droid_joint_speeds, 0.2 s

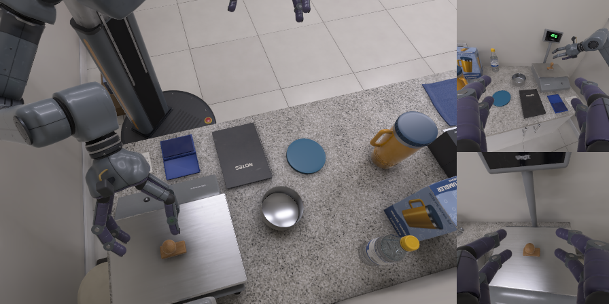R joints -9 54 34 118 -145 85 -50, 599 -572 263, 60 -43 -68, -64 -77 -8, 91, tips 22 -58 176, 22 52 176, -22 52 176, -22 -52 176. L joints 22 27 -6 121 -103 77 -107, 562 11 380, 39 -84 -38, -87 -47 16, 151, tips 22 88 176, 22 -88 176, -22 -88 176, -22 88 176. Torso joints 735. Camera 806 -576 843, -24 37 -90, 86 51 -2

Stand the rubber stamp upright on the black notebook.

[0.61, 0.36, -1.02, -0.39, -0.29, 0.20, 0.58, 0.34, 0.000, -0.038, 0.000, 0.000, 0.067, 0.001, 0.000, 0.067, 0.001, 0.000, -0.067, 0.001, 0.00, 0.00, 0.00, 0.01, 0.00, 0.00, 0.00, 0.00, 0.000, 0.000, 0.000, 0.000, 0.000, 0.000, 0.000, 0.000, 0.000, 0.000, 0.000, 0.000, 0.000]
